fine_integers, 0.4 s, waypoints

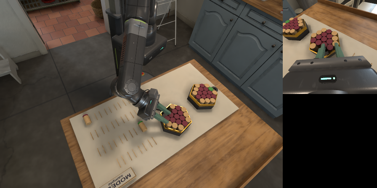R 497 -411 78, 76 31 -57, 38 -93 -1, 32. Base. Camera 565 -695 632, -32 45 -83, 77 63 4
49731,-41096,7758,-25809,-4997,-13549,3172,0,0,0

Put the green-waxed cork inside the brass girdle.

49797,-41090,8723,-26535,-5309,-13115,3750,-4,3,0
